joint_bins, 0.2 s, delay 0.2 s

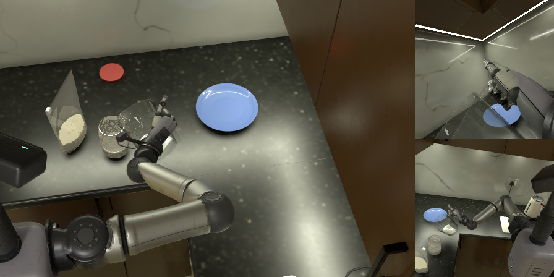R joints 101 88 52 126 -28 74 -3, 513 -358 215, 97 6 -22, 15 -90 41, 0, tips 56 80 66, 19 36 50, 4 37 46, -10 36 43. Torso joints 821. Camera -543 -299 1490, 59 -11 -80, -17 -99 1

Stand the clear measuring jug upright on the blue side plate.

125 122 125 111 127 133 164 0 128 128 128 128 128 128 128 128 128 128 128 128 128
